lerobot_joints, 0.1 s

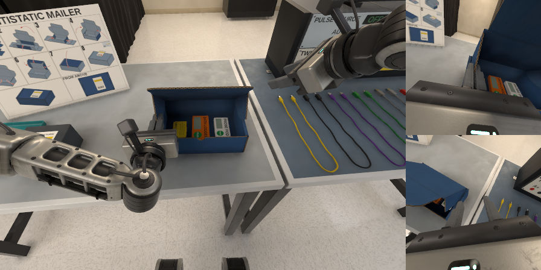R joints 114 68 -109 129 65 -50 26, 476 -190 216, 68 30 -66, 61 -74 29, 45. L joints 71 34 -114 129 -24 -102 109, 449 111 110, 99 4 -14, 4 -100 3, 2. Torso joints 386. Base. Head -1 50. Camera 117 -1 435, 65 -1 -76, -2 -100 0
{"right_j1.pos": 113.9, "right_j2.pos": 68.1, "right_j3.pos": -108.9, "right_j4.pos": 129.2, "right_j5.pos": 64.5, "right_j6.pos": -50.2, "right_j7.pos": 26.1, "right_grip.pos": 41, "left_j1.pos": 70.5, "left_j2.pos": 34.3, "left_j3.pos": -114.1, "left_j4.pos": 128.7, "left_j5.pos": -23.6, "left_j6.pos": -102.3, "left_j7.pos": 109.2, "left_grip.pos": 2, "t1.pos": 385.6, "forward.pos": 0.0, "left.pos": 0.0, "turn_left.pos": 0.0, "pan.pos": -1.0, "tilt.pos": 49.8}

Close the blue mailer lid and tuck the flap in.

{"right_j1.pos": 118.9, "right_j2.pos": 59.9, "right_j3.pos": -106.9, "right_j4.pos": 120.1, "right_j5.pos": 86.4, "right_j6.pos": -58.0, "right_j7.pos": 6.0, "right_grip.pos": 47, "left_j1.pos": 70.5, "left_j2.pos": 34.2, "left_j3.pos": -114.0, "left_j4.pos": 128.6, "left_j5.pos": -23.6, "left_j6.pos": -102.4, "left_j7.pos": 109.3, "left_grip.pos": 0, "t1.pos": 385.6, "forward.pos": 0.2, "left.pos": 0.0, "turn_left.pos": 0.0, "pan.pos": -1.1, "tilt.pos": 49.7}
